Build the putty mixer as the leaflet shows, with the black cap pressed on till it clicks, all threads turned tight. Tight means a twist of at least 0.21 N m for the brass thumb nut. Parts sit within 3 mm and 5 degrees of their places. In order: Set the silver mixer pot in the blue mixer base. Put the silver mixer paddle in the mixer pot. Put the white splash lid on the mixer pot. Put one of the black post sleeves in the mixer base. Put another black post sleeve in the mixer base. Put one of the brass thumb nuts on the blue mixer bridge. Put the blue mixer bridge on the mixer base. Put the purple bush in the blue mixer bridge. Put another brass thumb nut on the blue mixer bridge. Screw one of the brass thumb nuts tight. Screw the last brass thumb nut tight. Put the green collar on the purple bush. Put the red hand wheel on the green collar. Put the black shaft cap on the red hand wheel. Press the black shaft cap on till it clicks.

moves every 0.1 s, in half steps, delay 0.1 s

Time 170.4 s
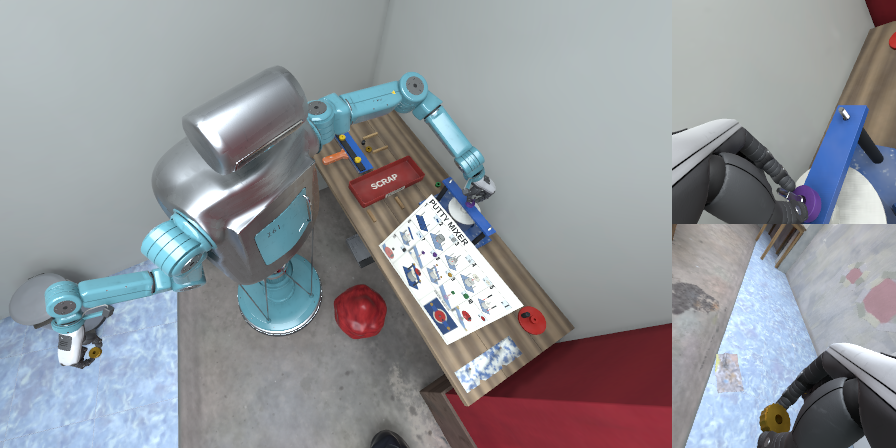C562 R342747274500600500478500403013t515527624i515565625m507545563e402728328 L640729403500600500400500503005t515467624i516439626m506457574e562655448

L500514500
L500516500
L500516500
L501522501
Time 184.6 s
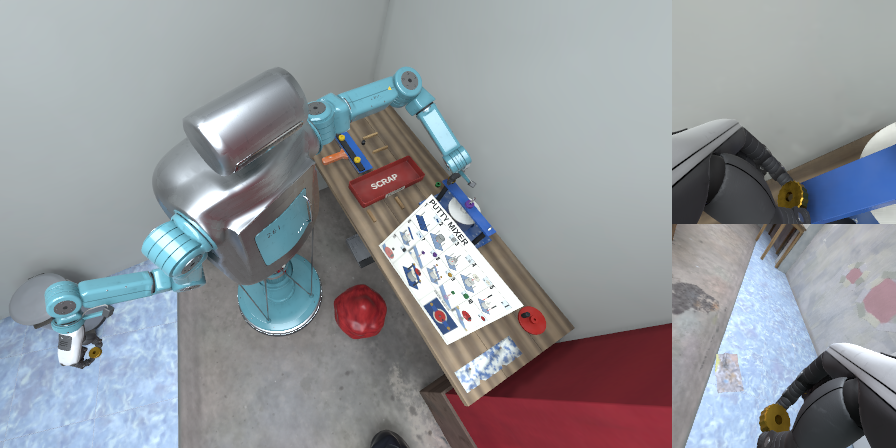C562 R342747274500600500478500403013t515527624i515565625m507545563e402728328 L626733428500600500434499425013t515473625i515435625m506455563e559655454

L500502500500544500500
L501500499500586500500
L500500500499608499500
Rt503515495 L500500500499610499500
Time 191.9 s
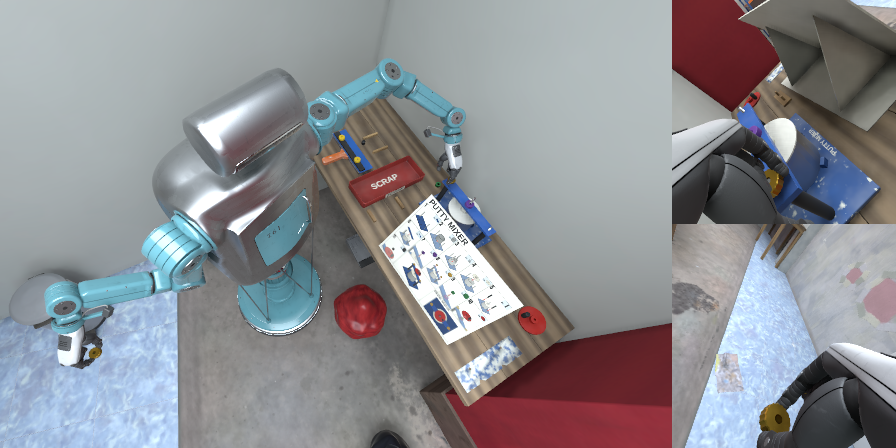C562 R342747274500600501478501403013t516527624i515565625m507545563e402729328 L619734434500600500460500592031t515484625i517420626m506456574e548659468

L522500526i498506499
L529502516
L530502505i497497500
L527502496i497494501
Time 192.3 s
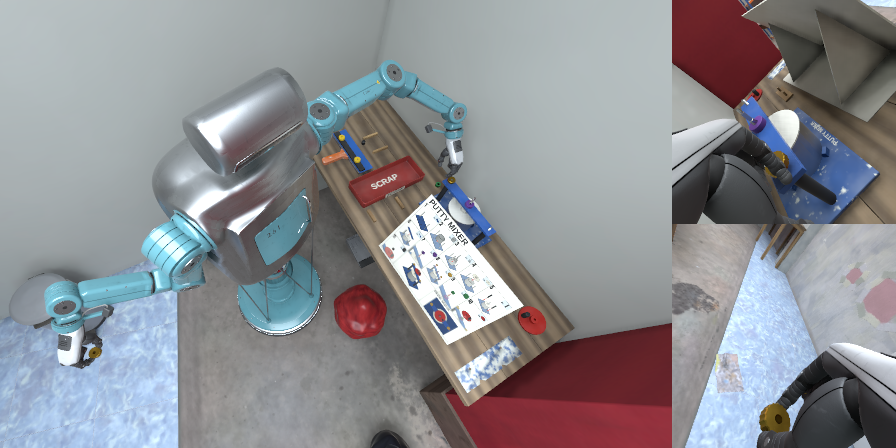C562 R342747275500600500478500403013t516527624i515565625m507545563e402729328 L621734439500600500460500592026t515484625i517431624m506456574e550660466

L526502486i497492501
L522502479i498490501
L515502475i499489501
L507502479i500488501
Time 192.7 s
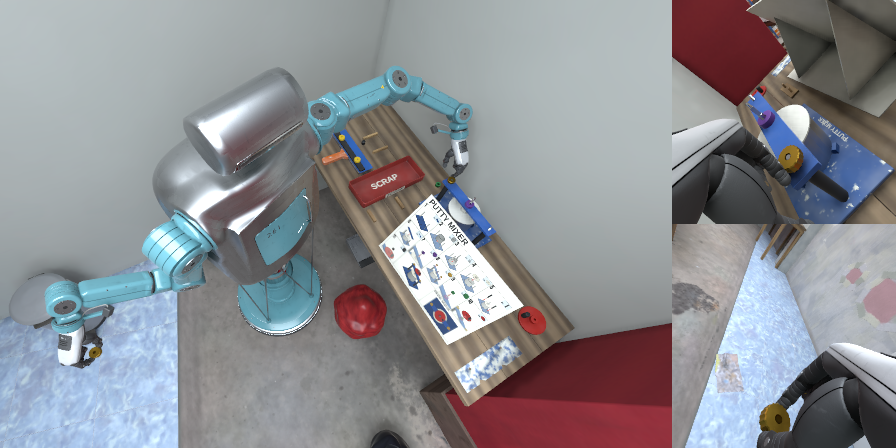C562 R343747275500600500478500403013t516527624i515565625m507545563e402729328 L626734438500600500459500591026t515484625i514429625m506456574e553661462

Li500491500
Li501495500
hold
Li502500500
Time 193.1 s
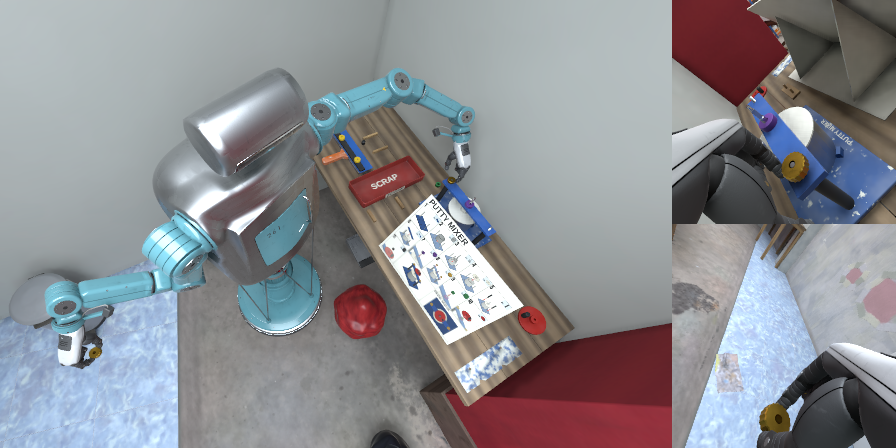C562 R342747275500600500478500403013t516527624i515565625m507545563e402729328 L627734436500600500459500591032t515484625i514418625m506456574e554661460

L499500493i502502500
L496500484i501503500
L492500480i501504500
L488500481i500504500
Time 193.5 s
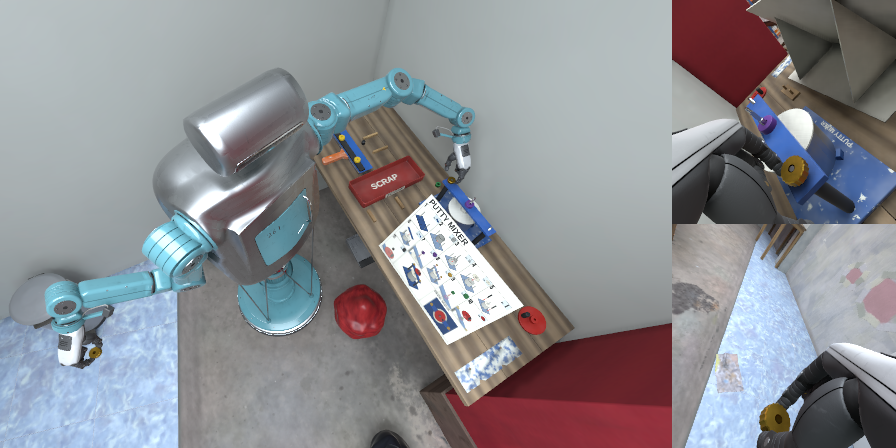C562 R343747274500600500478500403013t516527624i515565625m507545563e402729328 L627734434500600500459500591032t515484625i515418625m506456574e554661460

L482498487i500504500
L477498494i500505500
L476500501
L477500508i501505500
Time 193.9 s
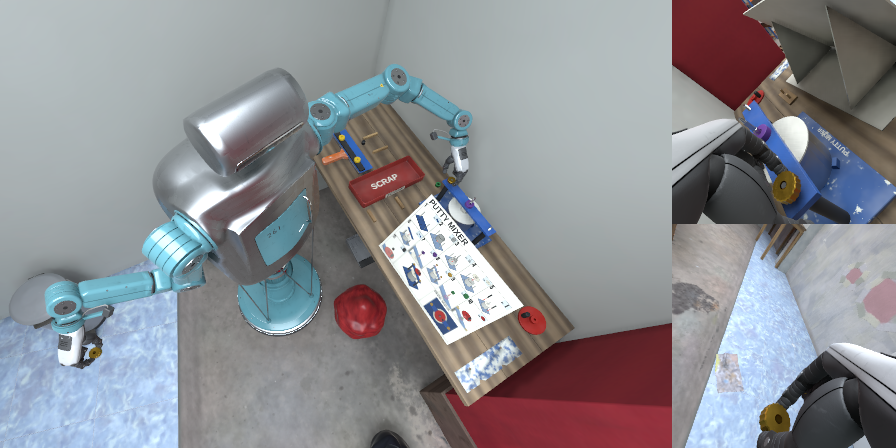C562 R342747274500600500478500403013t516527624i515565625m507545563e402729328 L624734431500600500459500591031t515484625i515420625m506456574e552660464

L479502515
L483502522i501507500
L491502528i500507499
L499502531i500508499
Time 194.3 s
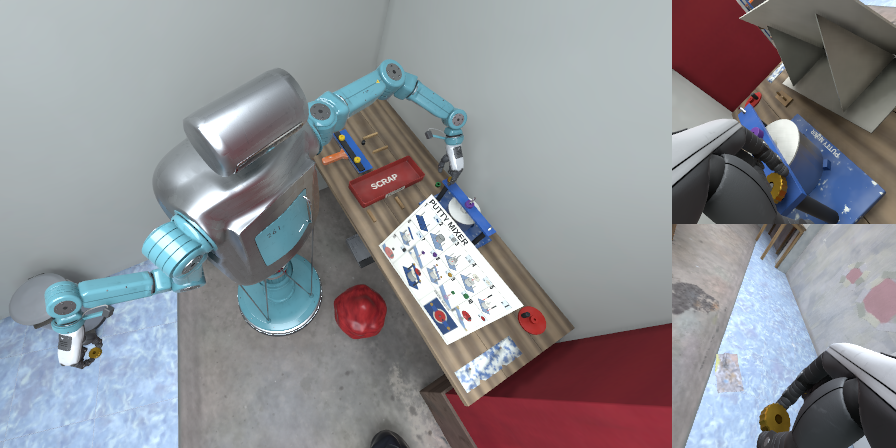C562 R342747274500600501478500403013t516527624i515565625m507545563e402729328 L619734433500600500460500591032t515484625i516419626m506456574e548659467

L509502530i499507499
L518500527
L525500520i498501500
L528502509i497497500
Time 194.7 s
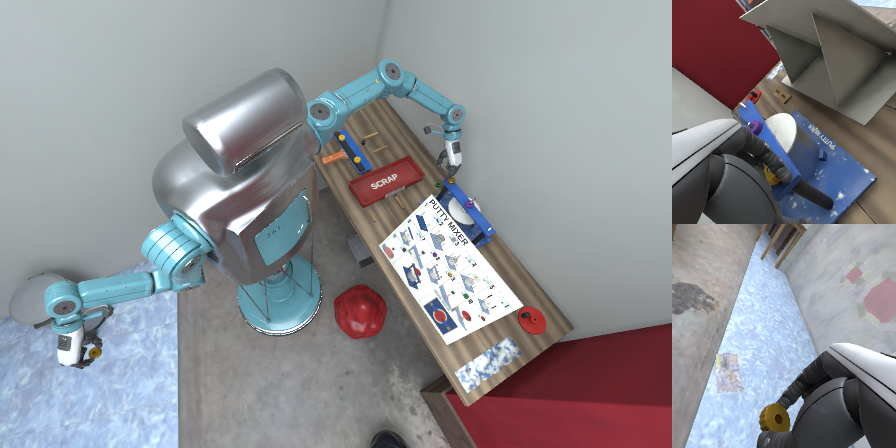C562 R342747274500600500478500403013t516527624i515565625m507545563e402729328 L620734438500600500460500592027t515484625i517429625m506456574e548660467

L528502501i497495500
L527502491i498493501
L523502483i498491501e523500475
L517502478i499490501
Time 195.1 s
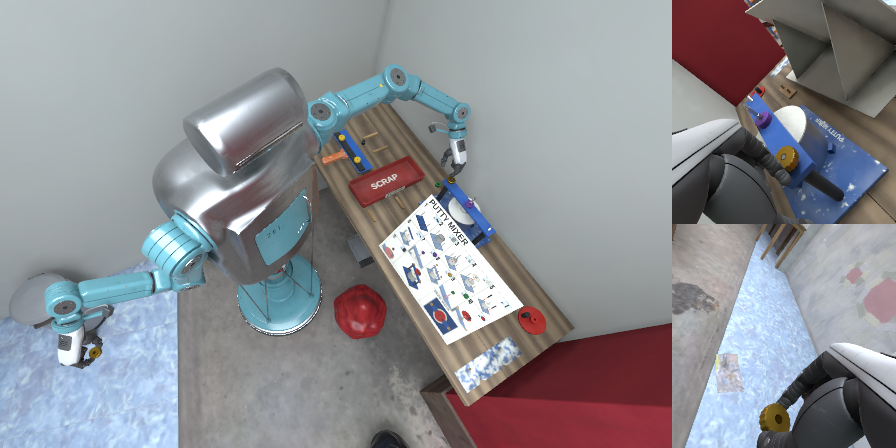C562 R342747275500600500478500403013t516527624i515565625m507545563e402729328 L625734439500600500459500591026t515484625i515430624m506456574e552661463

L510502470i499489501
Rt500515496 L501502469i500490500
L492500472i501493500
L485500479
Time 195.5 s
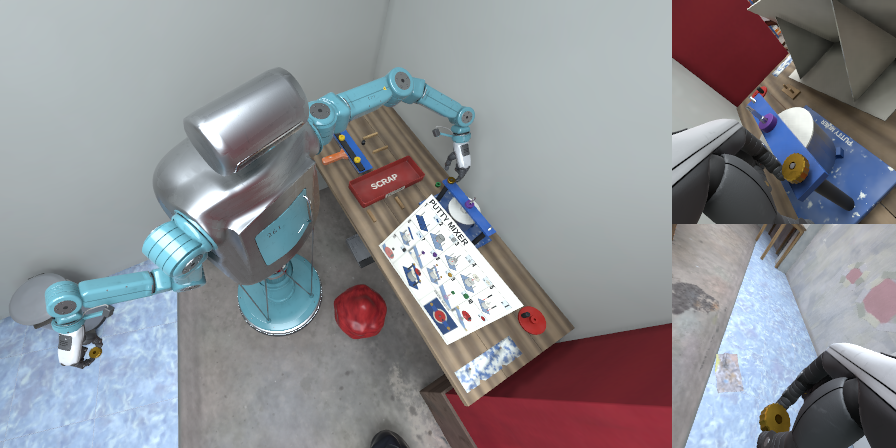C562 R343747275500600500478500403013t515527624i515565625m507545563e402728328 L627734435500600500459500591031t515484625i513420625m506456574e554660460

L482498487i501502500
L479500493i501504500
L477500500i501506500
L479500507
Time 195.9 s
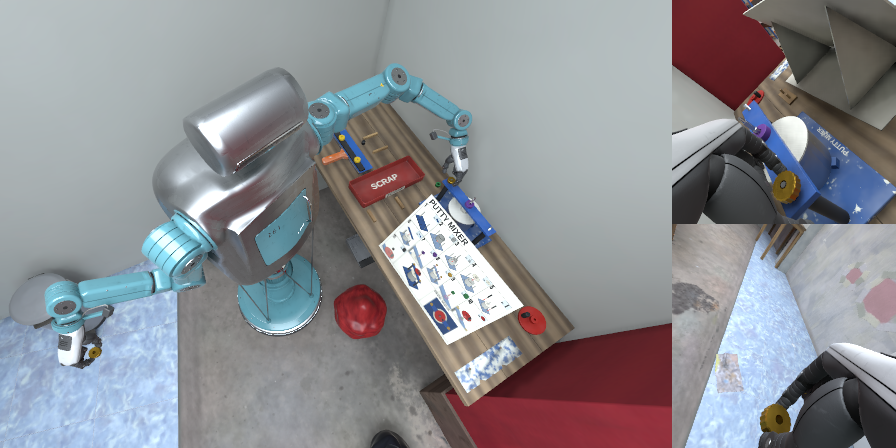C562 R342747274500600500478500403013t514527624i515565625m507545563e402728328 L623734431500600500459500591032t515484625i515418625m506456574e552660464

L480500514i501506500
L484500521i500507500
L491500528i500508500
Rt503515496 L499502528
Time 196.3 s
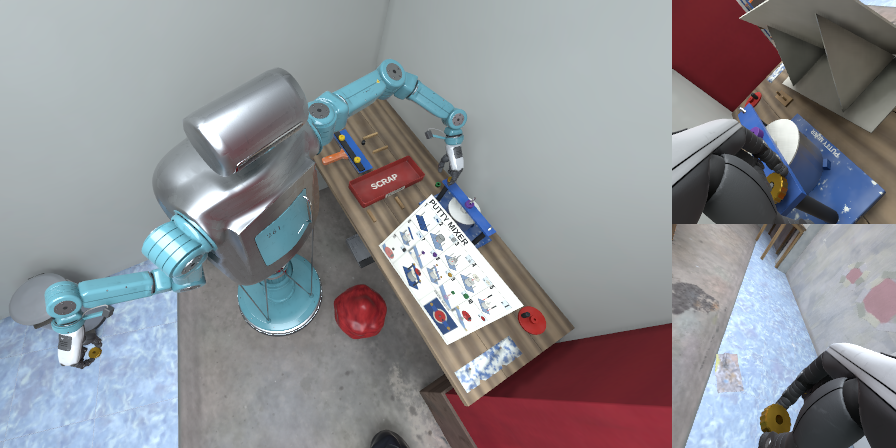C562 R342747274500600501478500403013t514527624i515565625m507545563e402728328 L619734433500600500460500591032t515484625i516418626m506456574e548659467

L509502530i499508499
L519502529
L526502522
L528502509i498498500
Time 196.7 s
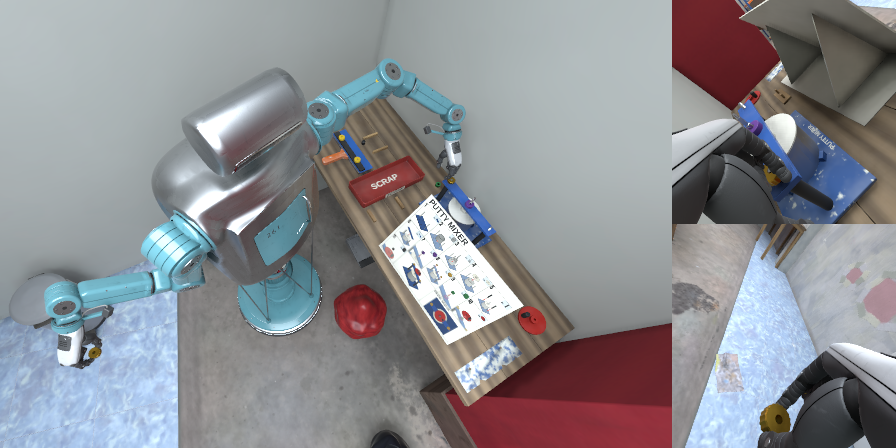C562 R342747274500600500478501403013t515527624i515565625m507545563e402728328 L620734438500600500460500592027t515484625i516428625m506456574e548659467

L523502503i498496501
Li498494501
L506502497i498492501
Li499491501
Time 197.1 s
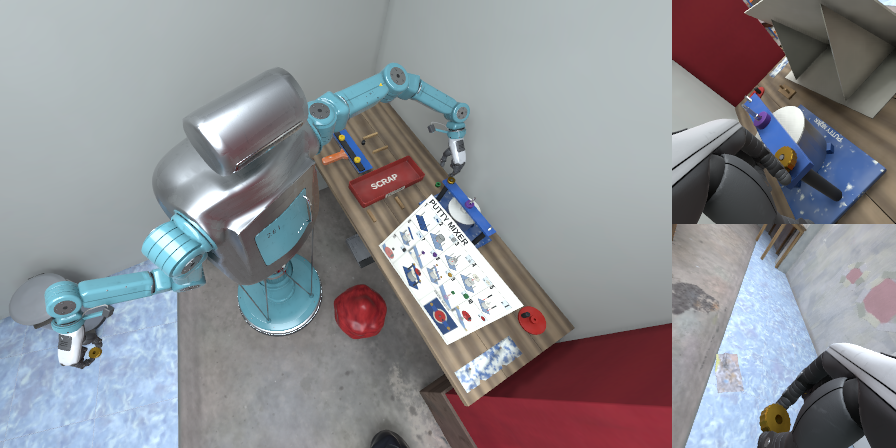C562 R342747274500600500478500403013t515527624i515565625m507545563e402728328 L623734440500600500460500591026t515484625i515429625m506456574e551660464

Li499491500
Li499490500
Li500490500
Li500489500
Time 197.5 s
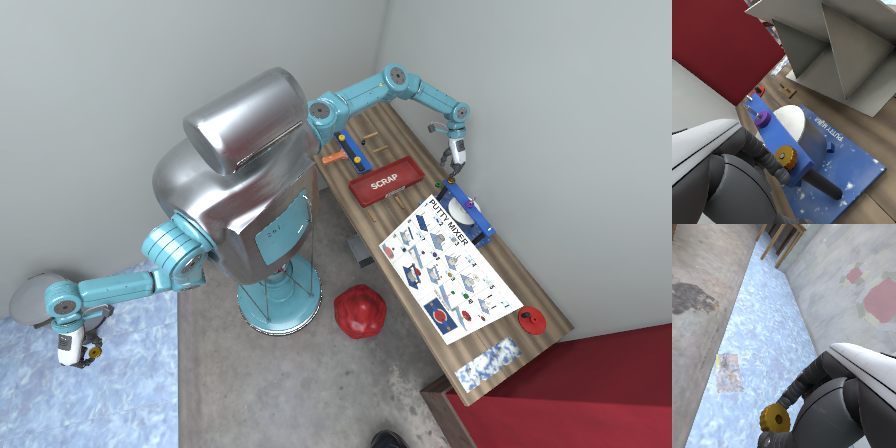C562 R342747275500600500478500403013t515527624i515565625m507545563e402728328 L624734440500600500459500591027t515484625i514427625m506456574e551660464

Li500489500
L503500492i500488500
L510500487
L517500481i500488501
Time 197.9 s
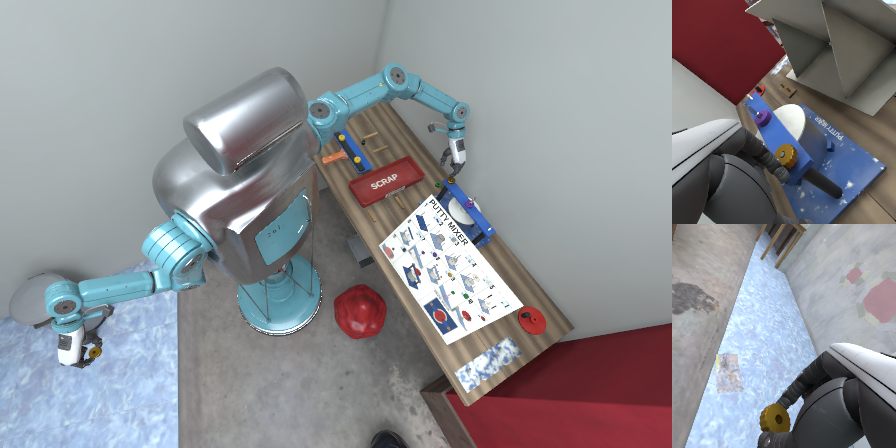C562 R342747275500600500478500403013t515527624i515565625m507545563e402728328 L624734440500600500459500591028t515484625i515425625m506456574e551660464

L519500473
L513502471i501489500
L505500470
L498500474i502499500
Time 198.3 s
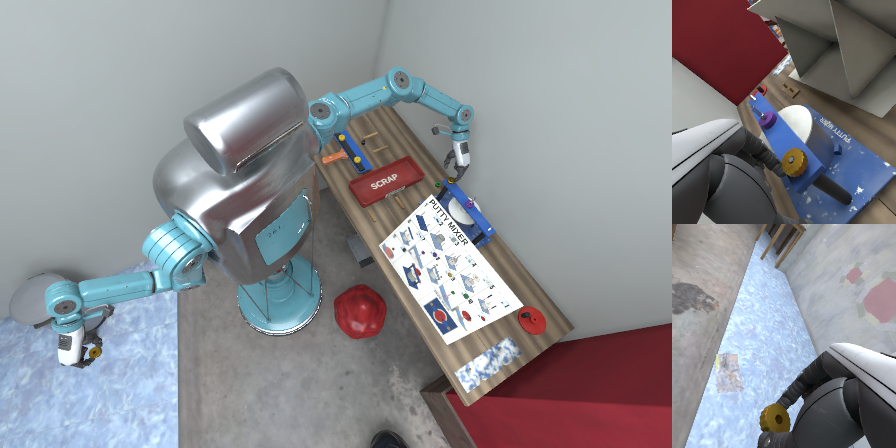C562 R343747275500600500478500403013t515527624i515565625m507545563e402728328 L627734437500600500459500591033t515484625i514415626m506456574e554661460

L492498477i500506500
L488500481i500509500
L480500488
L477500494
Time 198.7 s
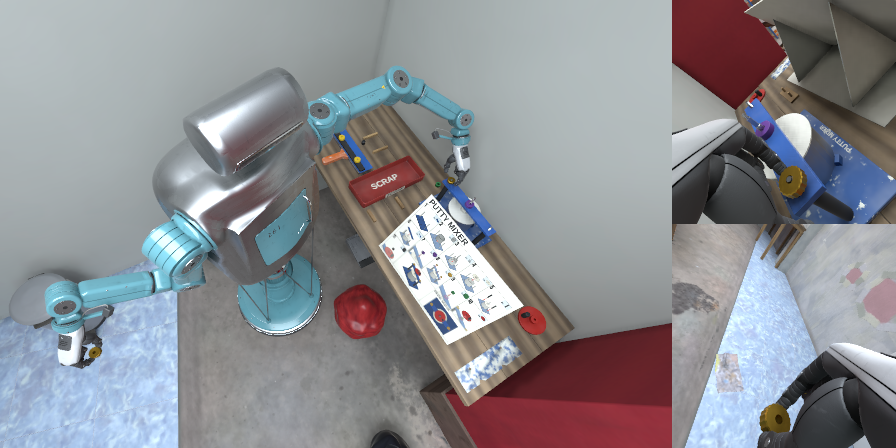C562 R342747275500600500478500403013t515527624i515565625m507545563e402728328 L625734432500600500459500591032t515484625i515418625m506456574e553660462

L474500502i500504500
L476500509
L481500518i500506500
L488500522
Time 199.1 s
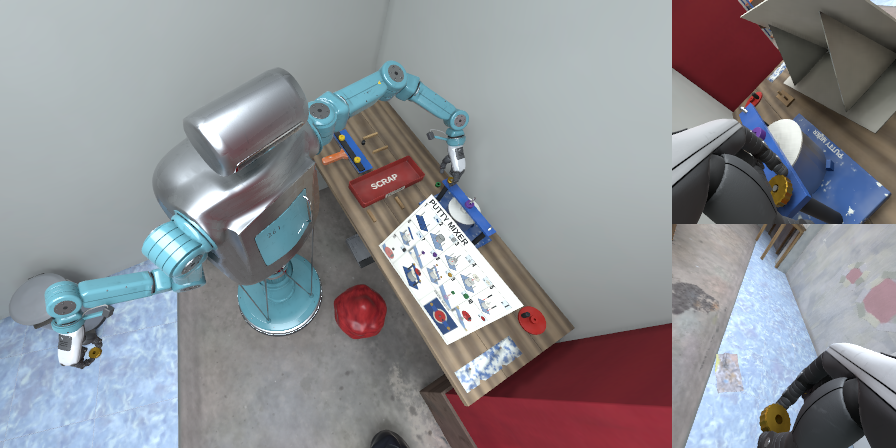C562 R342747274500600500478500403013t515527624i515565625m507545563e402728328 L621734432500600500459500591031t515484625i515419625m506456574e549659466

Rt503515496 L495502527i500507500
L502502531
L511502531i499507499
L521502527i498506499
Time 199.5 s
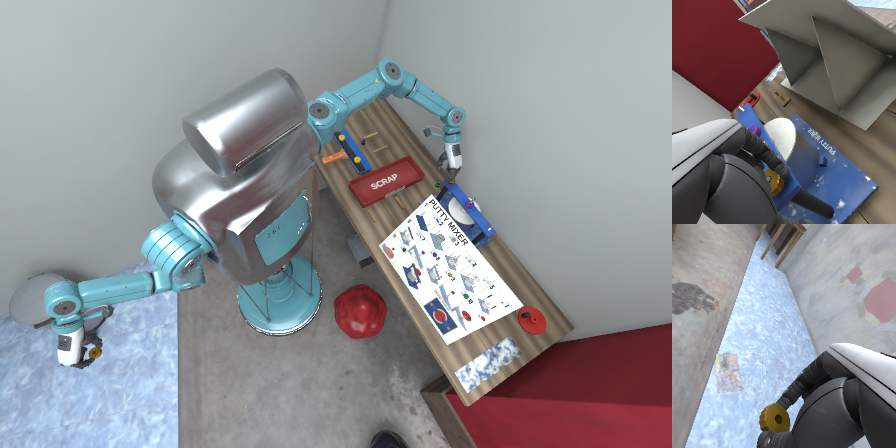C562 R342747274500600501478501403013t516527624i515565625m507545563e402728328 L618734435499600500460500592030t515484625i517421626m506456574e548659468

L529502519
L530502508i498498500
L527502496i498496500
L526502489i498494501
